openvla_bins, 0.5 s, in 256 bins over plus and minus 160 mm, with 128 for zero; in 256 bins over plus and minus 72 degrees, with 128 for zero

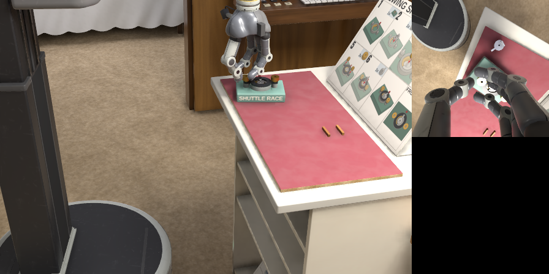R 107 -177 1539, 0 86 51, 83 -29 48, 28, tips 0 -25 176, 30 -4 167, 0 26 178, -30 -4 167. Base. Camera 717, -1 -86 -51

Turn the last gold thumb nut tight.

130 128 128 128 49 81 47 128 128 128 128 128 128 128 128 128 128 128 128 128 128 128
